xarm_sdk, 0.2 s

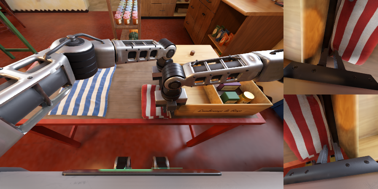R 333 -119 832, 0 -14 -99, 1 -99 14, 20. L 474 -116 832, 0 -14 -99, 0 99 -14, 20. Base. Head 0 54. Camera 113 0 1256, 58 0 -81, 0 -100 0
right.set_servo_cartesian([333.0, -119.3, 832.3, 172.2, -0.1, 0.3])
right.set_gripper_position(158)
left.set_servo_cartesian([473.8, -116.3, 832.0, -172.0, -0.2, 180.0])
left.set_gripper_position(155)
base.move(0.0, 0.0, 0.0)
head.move(0.0, 54.3)

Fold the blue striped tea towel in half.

right.set_servo_cartesian([333.0, -119.3, 834.3, 172.1, -0.1, 0.3])
left.set_servo_cartesian([473.8, -116.3, 834.0, -172.0, -0.2, 180.0])
base.move(0.1, 0.0, 0.0)
head.move(0.0, 54.2)
